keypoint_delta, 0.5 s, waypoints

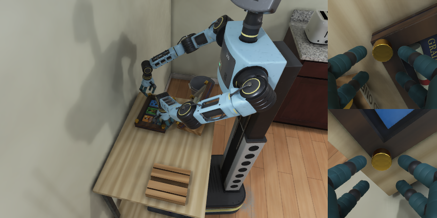R -133 1025 1132, -4 100 4, -79 0 -61, 36, tips 18 -26 131, 19 26 131, -19 26 131, -19 -25 131. L -14 1026 839, 4 100 4, -74 0 67, 36, tips 19 26 131, 19 -26 131, -19 -26 131, -19 26 131. Base. Camera 1089, -2 73 68, 100 2 0

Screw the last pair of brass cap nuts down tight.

R496500485429501496566501473t500499500i500500500m500500500r500501500 L486501501484499432482499569t500501500i500500500m500500500r500500500 B500500500
